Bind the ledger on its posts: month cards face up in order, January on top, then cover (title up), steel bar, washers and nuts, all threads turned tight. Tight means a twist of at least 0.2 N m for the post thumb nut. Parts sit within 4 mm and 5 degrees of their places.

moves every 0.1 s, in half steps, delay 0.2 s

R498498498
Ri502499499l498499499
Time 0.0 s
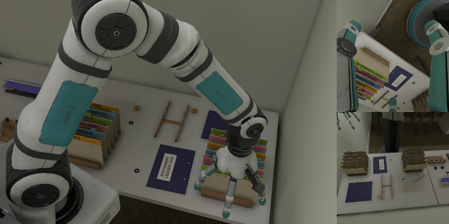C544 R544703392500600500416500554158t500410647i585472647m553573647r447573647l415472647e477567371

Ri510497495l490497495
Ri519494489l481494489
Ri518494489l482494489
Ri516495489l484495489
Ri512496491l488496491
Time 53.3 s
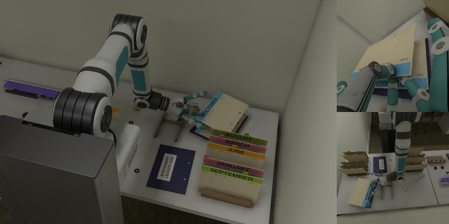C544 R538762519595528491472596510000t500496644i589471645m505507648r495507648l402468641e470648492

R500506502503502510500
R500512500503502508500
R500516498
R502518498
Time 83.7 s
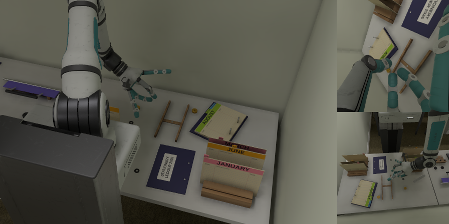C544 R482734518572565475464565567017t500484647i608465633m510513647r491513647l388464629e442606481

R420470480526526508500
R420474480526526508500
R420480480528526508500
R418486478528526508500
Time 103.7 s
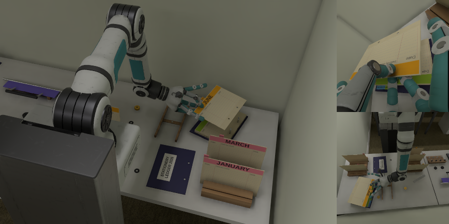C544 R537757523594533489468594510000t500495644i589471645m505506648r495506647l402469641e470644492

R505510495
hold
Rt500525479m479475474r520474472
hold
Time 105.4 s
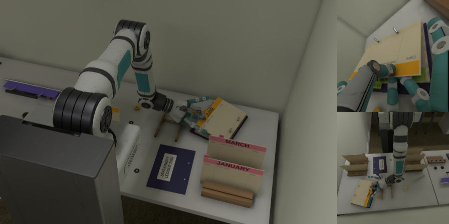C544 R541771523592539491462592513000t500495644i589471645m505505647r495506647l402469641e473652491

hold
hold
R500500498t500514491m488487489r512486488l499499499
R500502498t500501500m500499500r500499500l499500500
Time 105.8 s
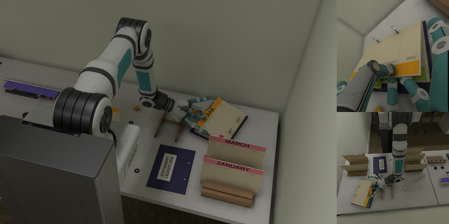C544 R541771523591542491460590514000t500495644i589471645m505505647r495506647l402469641e474651491

Rt500499500m500501500r500501500
Rm500500499r500500499
Rt500499499m500500499
R498498500m500500499r500500499l501500501
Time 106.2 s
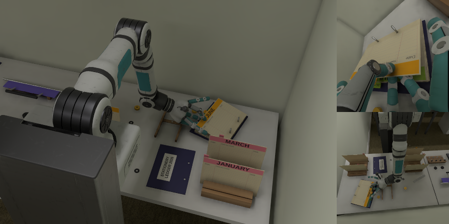C544 R540772523591541491460591514003t500493645i589471645m507508649r493508648l402469641e473651491

R492498503t500495500i502500499m502503499r498503499l500500501
R487496506t500490501i511496494m503505499r497505499l493497495
R476494514t500490502i516495491m502505499
R465484520t500495502l489496491
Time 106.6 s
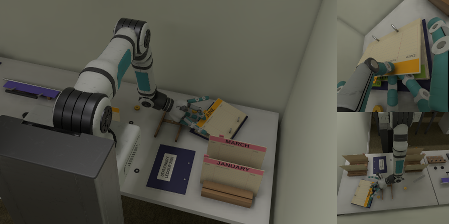C544 R539772524591541492460591514009t500488644i592470643m508510647r492510647l401468641e472651492

R453458523502500500500t500500501i512496491
R444432521504504499500i509497493l493498494
R432426502510510502500i507498494l496499497
R423434483517516507500l496499496
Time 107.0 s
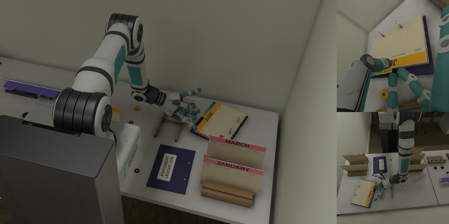C544 R529763529591541491460590516017t500484646i609465633m510513647r490513647l392465633e465644493

R419442470522522509500l497499497
R416446464524524509500
R415448460524524509500
R417448460524526511500i501499498
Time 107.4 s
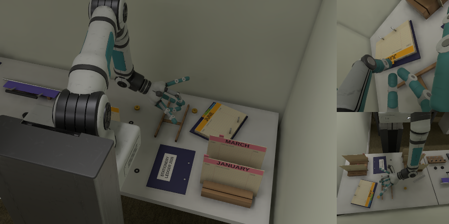C544 R510750524587548486459584535017t500484646i611464631m510513647r490513647l388464630e454627491

R417448460524526511500
R415448460524524509500i502499498
R413452461524524509500i502500498
R413454461524526511500
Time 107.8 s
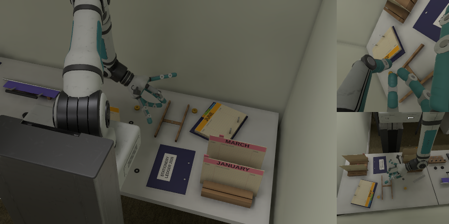C544 R491739515580557481462573557017t500484646i610464632m510513647r490513647l387464629e444611484

R413458459524526511500i502500498
R410464457526526510500
R409468457526528510500
R407472458526528510500
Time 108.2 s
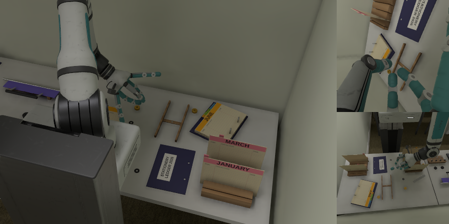C544 R471731507572566479469558576017t500484646i612464629m510513647r490513647l387464629e435598474

R407480458526526510500
R409486457526526510500
R409490457526528512500
R407494458526528512500
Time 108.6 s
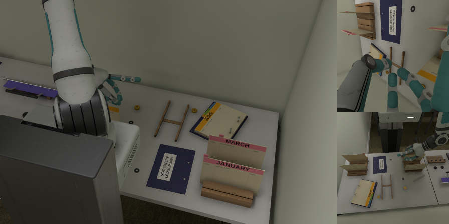C544 R450726498563575480482539590017t500484646i613464629m510513647r490513647l387464629e428590464

R406498456526526510500
R407502458526526510500
R407504458526526512500
R407504458526526512500
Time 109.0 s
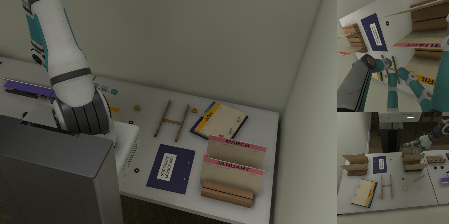C544 R429726489554583484499519598017t500484646i613464629m510513647r490513647l387464629e421585455

R408504455526528512500
R410508457524526511500
R432530468520520509500
R457552480513512506500
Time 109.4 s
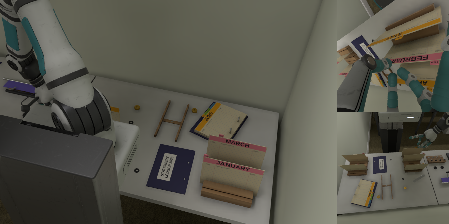C544 R408727480545589492517500598017t500484646i613464629m510513647r490513647l387464629e414583447

R480550491505506503500
R495534497
R502516500
hold
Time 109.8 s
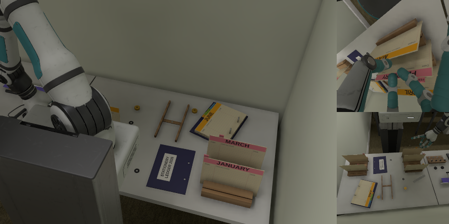C544 R402737478543590494523495597017t500484646i613464629m510513647r490513647l387464629e407589450

hold
R501506496502500500500
R501518494504500499500
R503530493504500499500
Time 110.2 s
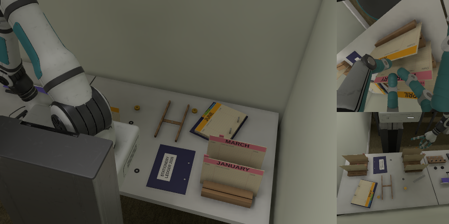C544 R402738478542590495523495597017t500484646i613464629m510513647r490513647l387464629e406589450

R503534491504500499500
R503528493504500499500
R503516495
R502506498
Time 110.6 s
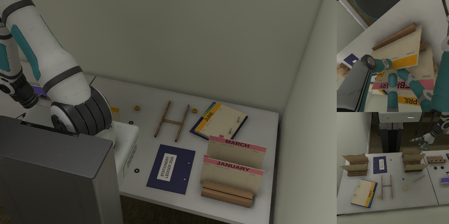C544 R402745477543590497523492597017t500484646i613464629m510513647r490513647l387464629e402594452

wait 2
Rt500501501m499498500r502498500
Rt500504501m497495500r504496500
Rr504496500
Rt500506500m496495500r504495500
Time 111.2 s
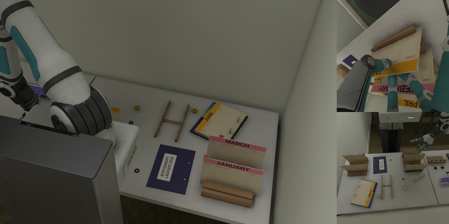C544 R402746476543590497523492597015t500484647i613464629m509513647r491513647l387464629e402594452

Rt500506499m496495499r504495499
Rt500506499m495494501r504494501
Rt500506500m495494501r505494501
Rt500506496i499500501m493493496r506493496l501500501
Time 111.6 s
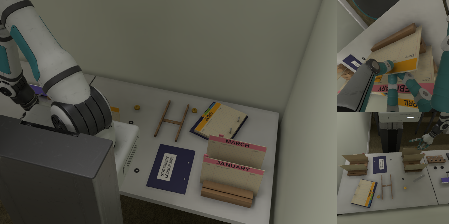C544 R402746476543590497523492597004t500491647i613464629m507508648r494508648l387464629e402594452

R502498498t500518486i495501504m487484484r513484484l505501504
R502488498t500529475i494502505m481476473r519476473l506502505
R502470498t500530473i494502505m481476472r520476472l506502505
R506442497t500529475i494502505m481475474r519475474l506502505
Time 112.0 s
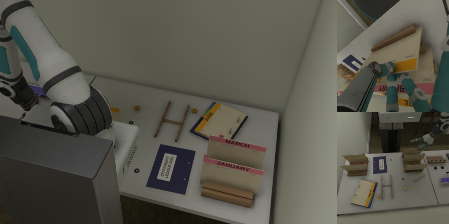C544 R402746476543590497523492597000t500493646i610464631m506505648r494505648l390464631e402594452

R512418496i494502505m481475475l506502505
R515404494t500528477i494502504l506502505
R519396493i494502504l506502504
R521394493i494502504l506502504
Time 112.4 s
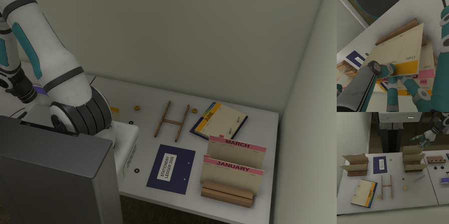C544 R404732476543590498523492597000t500495644i603466637m506506647r495506647l397466637e411582444

R523398494i493502504
R541410504493494497500i493502504l505502503
R561430513487488494500i493502504r519474474
R577472525480484491500i494502503
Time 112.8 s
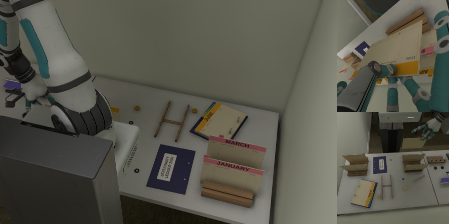C544 R408709475543590498522492597000t500495644i596469642m506506647r495506647l403468641e427571431

R588512533474480490500l503501501
R591534539472478488500
R591540539472476488500l503501501
R593540536472476488500l503501501
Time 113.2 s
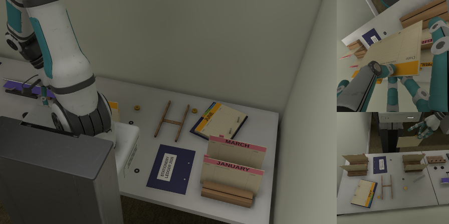C544 R426706481548587489509508599000t500495644i589471645m506506647r495506647l407470644e430572437

R593540536474476488500
R591540537474474490500
R591542537474474490500
R590542535474476488500
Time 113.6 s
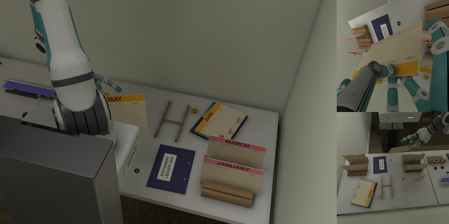C544 R446714489558579480493529595000t500495644i589471645m506506647r495506647l410471645e431580453

R590542535474476488500
R591540537474476490500
R590540535474474490500
R590542535474474490500m480476476
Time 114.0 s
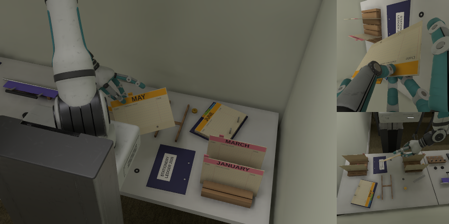C544 R466723497567570476480549585000t500495644i589471645m506506647r495506647l411471645e436590468

R590542535474476490500
R591542537474476488500
R591542537474474488500
R590542535474474490500
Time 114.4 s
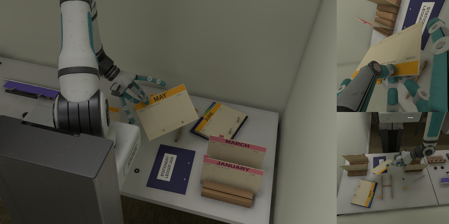C544 R487732505576560475470567568000t500496644i589471645m506506647r495506647l411471645e444604480

R590542535474474490500
R590542535472474490500
R590542535474474490500
R590542535474474488500
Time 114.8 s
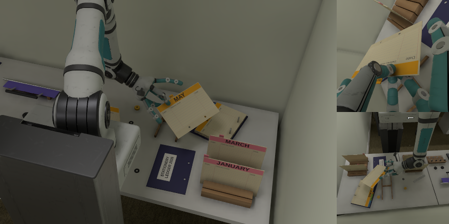C544 R507741513585548478465582546000t500496644i589471645m506506647r495506647l411471645e454618488

R588542535474474490500
R586544531474476490500
R581546524478478491500
R562552509487486494500r519473473
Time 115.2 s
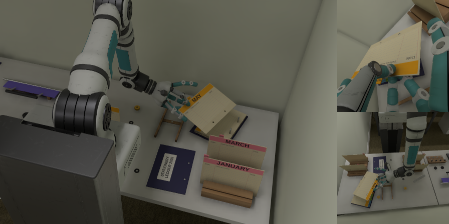C544 R527749521591538485465591521000t500496644i589471645m506506647r495506647l411471645e465634491

R540552496495492497500
R521540491
R511524492
R505512495
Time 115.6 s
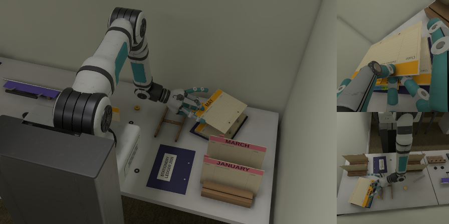C544 R539760523594533489468594509000t500496644i589471645m506506647r495506647l411471645e471645492

hold
hold
R500498498
hold
